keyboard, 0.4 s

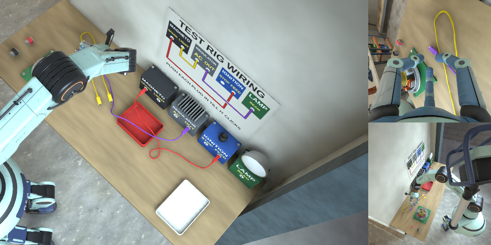R -133 1417 780, -57 70 42, 55 71 -43, 28, tips 0 -22 146, 19 11 147, -19 11 147. Base. Camera 1476, 15 92 35, 99 -16 0

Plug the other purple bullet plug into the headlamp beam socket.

> d6 f12 w8
